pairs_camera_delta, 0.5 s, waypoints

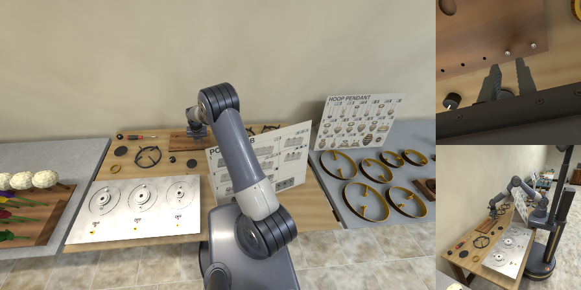R -116 -19 889, 0 60 80, 100 -6 4, 24. Base. Camera 778, 0 -59 -81

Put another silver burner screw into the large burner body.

position x=+1 y=+22 z=+29 rotation rx=+0.4 ry=-0.2 rz=-0.4 | base forward=+0 left=+0 turn_left=+0.0
